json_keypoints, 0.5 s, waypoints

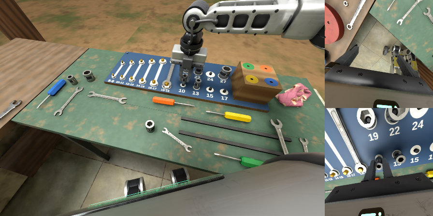R 466 -183 55, 0 0 -100, -43 -90 0, 19. L 328 406 216, 0 0 -100, 0 -100 0, 110. Base. Head -12 55. Camera 110 -15 389, 56 -12 -82, -21 -98 0
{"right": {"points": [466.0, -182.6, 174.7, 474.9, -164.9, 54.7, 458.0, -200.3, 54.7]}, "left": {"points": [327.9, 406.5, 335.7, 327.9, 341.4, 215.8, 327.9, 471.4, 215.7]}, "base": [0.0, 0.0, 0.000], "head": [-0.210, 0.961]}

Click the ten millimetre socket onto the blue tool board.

{"right": {"points": [465.8, -182.1, 150.7, 470.7, -173.5, 30.7, 461.9, -191.5, 30.8]}}
